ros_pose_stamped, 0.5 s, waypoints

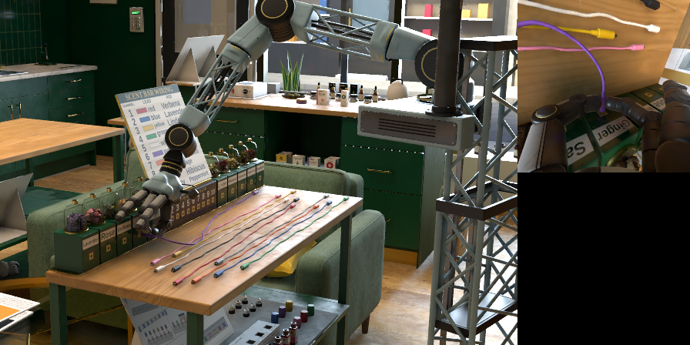R 594 591 923, -9 52 -85, -26 81 52, 4, tips 0 -15 159, 30 105 171, 0 12 160, -30 116 164. Base. Camera -1014 1937 1569, 65 -73 -22, -74 -67 2
pose: {position: {x: 0.5937, y: 0.5908, z: 0.9227}, orientation: {x: 0.138, y: -0.952, z: -0.272, w: 0.008}}
gripper: {position: 0.0035}
thumb: {thumb_x: 0.0000, thumb_y: -0.0151, thumb_z: 0.1591}
index: {index_x: 0.0303, index_y: 0.1054, index_z: 0.1714}
middle: {middle_x: 0.0000, middle_y: 0.0117, middle_z: 0.1603}
ring: {ring_x: -0.0303, ring_y: 0.1158, ring_z: 0.1637}
base: {forward: 0.0000, left: 0.0000, turn_left: 0.000}

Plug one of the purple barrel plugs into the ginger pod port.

pose: {position: {x: 0.6080, y: 0.5953, z: 0.9232}, orientation: {x: 0.140, y: -0.953, z: -0.268, w: 0.008}}
gripper: {position: 0.0000}
thumb: {thumb_x: 0.0000, thumb_y: 0.0028, thumb_z: 0.1469}
index: {index_x: 0.0303, index_y: 0.1020, index_z: 0.1735}
middle: {middle_x: 0.0000, middle_y: -0.0127, middle_z: 0.1425}
ring: {ring_x: -0.0303, ring_y: 0.1081, ring_z: 0.1689}
base: {forward: 0.0004, left: 0.0000, turn_left: 0.000}
